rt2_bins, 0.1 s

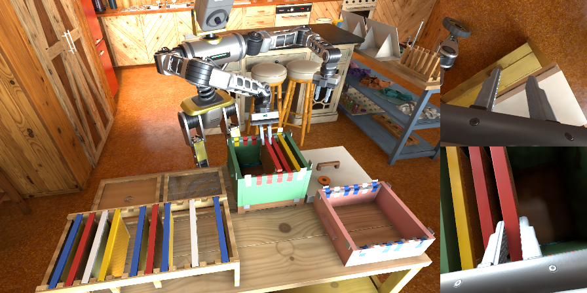R 460 19 207, 51 -20 -84, -37 -93 -1, 18. L 350 439 241, -1 1 -100, 92 39 0, 36. Base. Camera 1086 -512 821, -70 36 -62, 48 88 -4

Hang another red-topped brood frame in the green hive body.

0 129 129 126 127 125 126 255 128 128 128 128 128 128 172 128 128 128
